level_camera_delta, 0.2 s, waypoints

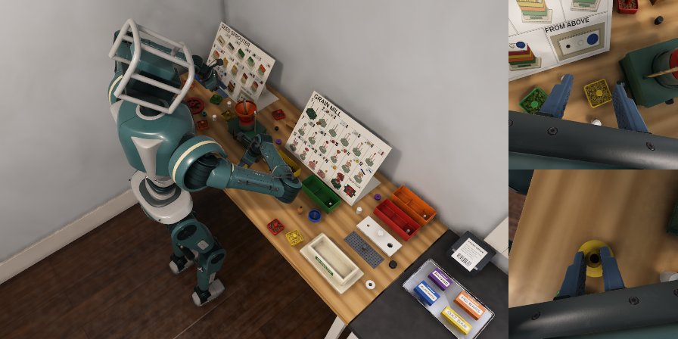R -59 1343 1066, -45 88 17, 37 0 93, 20. L -145 1225 1407, 56 82 9, 15 0 -99, 53. Base. Camera 1371, 0 79 61, 100 0 0

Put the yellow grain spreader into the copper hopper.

R500469508500507500480 L500500500 B500500500
